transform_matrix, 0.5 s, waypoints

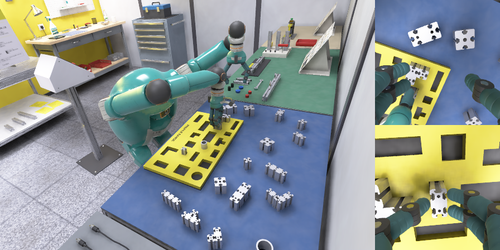R 434 121 55, 2 -6 -100, 25 -97 7, 21, tips 0 -18 146, 12 20 147, -12 20 146. L 422 286 210, -1 0 -100, 84 54 -1, 67, tips 0 43 145, 12 -41 147, -12 -41 147. Base. Camera 1031 -585 655, -64 55 -55, 70 71 -11
right matrix: 0.967 0.253 0.017 0.434 0.254 -0.965 -0.063 0.121 0.001 0.065 -0.998 0.055; gripper: 0.021; thumb: 0.000 -0.018 0.146; index: 0.012 0.020 0.147; middle: -0.012 0.020 0.146
left matrix: -0.540 0.842 -0.006 0.422 0.842 0.540 -0.003 0.286 0.000 -0.006 -1.000 0.210; gripper: 0.067; thumb: 0.000 0.043 0.145; index: 0.012 -0.041 0.147; middle: -0.012 -0.041 0.147
base: 0.000 0.000 0.000

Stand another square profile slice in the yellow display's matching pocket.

right matrix: 0.967 0.254 -0.004 0.435 0.254 -0.967 0.006 0.121 -0.002 -0.006 -1.000 0.131; gripper: 0.027; thumb: 0.000 -0.023 0.146; index: 0.012 0.022 0.147; middle: -0.012 0.021 0.146
left matrix: -0.540 0.842 -0.005 0.421 0.842 0.540 -0.003 0.286 0.000 -0.006 -1.000 0.210; index: 0.012 -0.042 0.147; middle: -0.012 -0.042 0.147
